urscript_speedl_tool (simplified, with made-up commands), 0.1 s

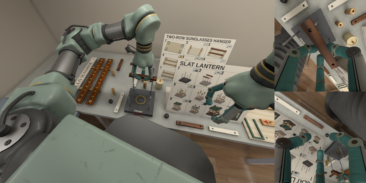R 263 301 142, 0 100 0, -99 0 12, 48, tips 0 -32 147, 28 16 147, -28 16 147. L 25 370 359, 0 100 -1, 19 1 98, 22, tips 0 25 147, 12 -8 146, -15 -9 145. Base. Head 24 54. Camera 1372, 0 81 59, 100 0 0

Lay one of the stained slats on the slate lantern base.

right: speedl(in_tool([0.000, 0.000, 0.000, 0.00, 0.00, 0.00]), a=5)
right: rq_move(169)
right: set_thumb([0.000, 0.000, 0.000])
right: set_index([0.000, 0.000, 0.000])
right: set_middle([0.000, 0.000, 0.000])
left: speedl(in_tool([0.004, 0.013, 0.034, 0.00, 0.00, 0.00]), a=5)
left: rq_move(242)
left: set_thumb([0.000, 0.000, 0.000])
left: set_index([0.000, 0.000, 0.000])
left: set_middle([0.000, 0.000, 0.000])
set_base([0.000, 0.000, 0.00])
set_head([0.00, 0.00])
